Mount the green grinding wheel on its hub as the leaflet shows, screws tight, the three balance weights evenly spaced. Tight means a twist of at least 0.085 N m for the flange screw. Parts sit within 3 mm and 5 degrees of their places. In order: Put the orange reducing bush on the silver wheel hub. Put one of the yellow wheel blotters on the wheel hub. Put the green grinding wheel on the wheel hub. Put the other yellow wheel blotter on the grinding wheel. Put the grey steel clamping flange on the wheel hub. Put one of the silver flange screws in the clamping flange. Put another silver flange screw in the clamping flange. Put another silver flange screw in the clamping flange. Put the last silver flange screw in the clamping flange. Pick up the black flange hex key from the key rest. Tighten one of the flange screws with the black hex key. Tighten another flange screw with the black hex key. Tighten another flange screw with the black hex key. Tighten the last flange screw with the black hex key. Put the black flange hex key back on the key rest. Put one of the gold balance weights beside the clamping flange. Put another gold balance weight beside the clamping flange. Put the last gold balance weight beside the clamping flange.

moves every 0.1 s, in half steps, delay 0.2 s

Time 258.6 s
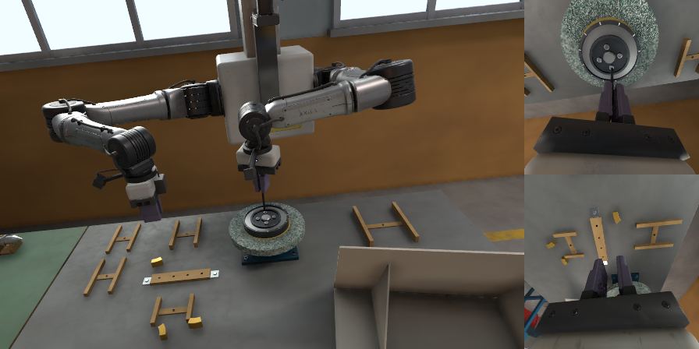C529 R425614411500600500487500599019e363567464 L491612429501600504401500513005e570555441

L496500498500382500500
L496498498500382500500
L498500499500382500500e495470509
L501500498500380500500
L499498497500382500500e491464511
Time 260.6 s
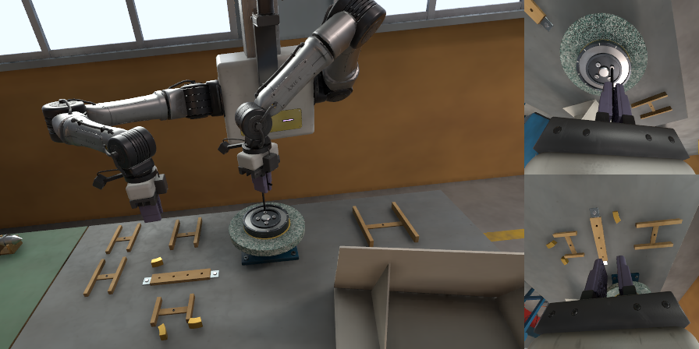C529 R425614411500600500487500599019e363567464 L491612428504600498557499582005e552521457

L500500500e509510491
Le512510491
hold
hold
hold
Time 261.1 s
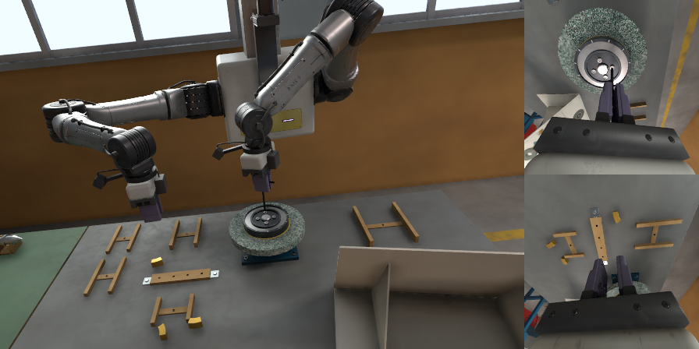C529 R425614411500600500487500599019e363567464 L491612429504600499537500593005e551520457

L500502500
L501504498
L501508498
L500510500
L500508500
L500506500
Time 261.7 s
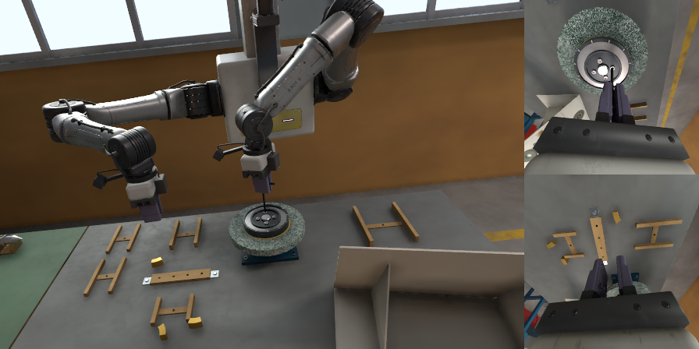C529 R425614411500600500487500599019e363567464 L491613428504600499538500593005e551520457

L500504500500504500500
L500502500500518500500
L498502499500558500500
L498502499500596500500
L498502499500616500500e534536475
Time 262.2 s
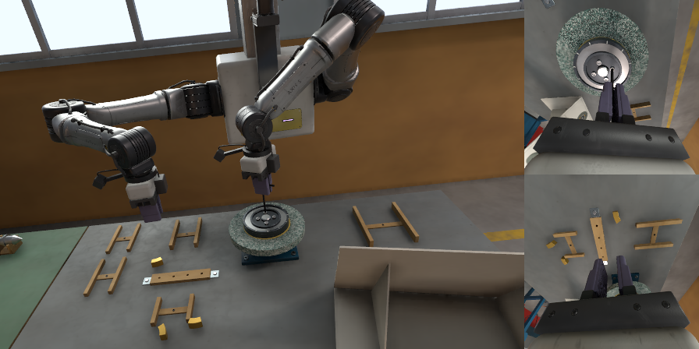C529 R425614411500600500487500599019e363567464 L491614428504600498547500588005e551521456

L498502499502620501500
L496502498502622501500e532538479
L496502500500620500500
L497502501500620500500
L497502501500620500500e529540481
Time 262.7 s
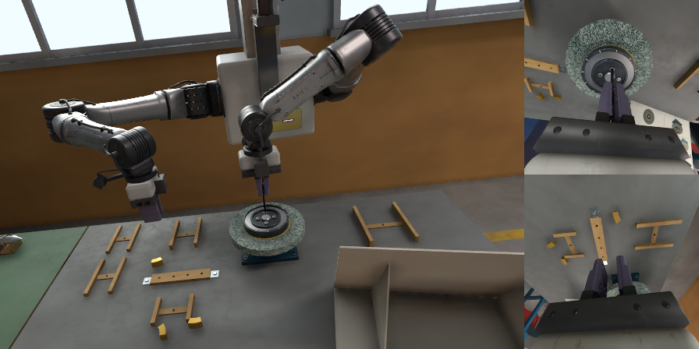C529 R425614411500600500487500599019e363567464 L491614428501600496600499502005e560530450

L497502501502622501500
L497502501502622501500e522538485
L499502502502620501500
L498502504500620500500e516534488
L498502504500620500500
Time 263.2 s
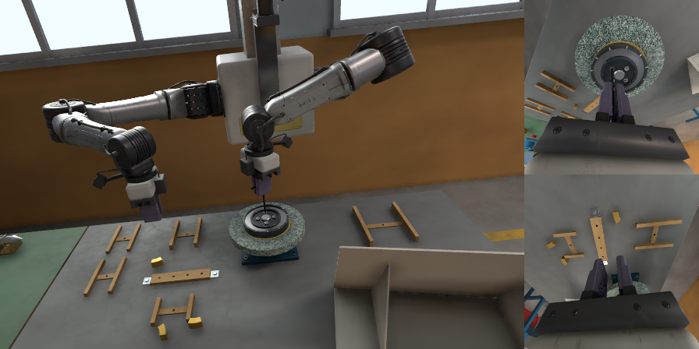C529 R425614411500600500487500599019e363567464 L490614428497600498547500412005e567541446

L501502503500620500500e510534490
L501502503502620501500
L502502501502620501500e507530492
L502502501502622501500
L502502501500622500500e499526493
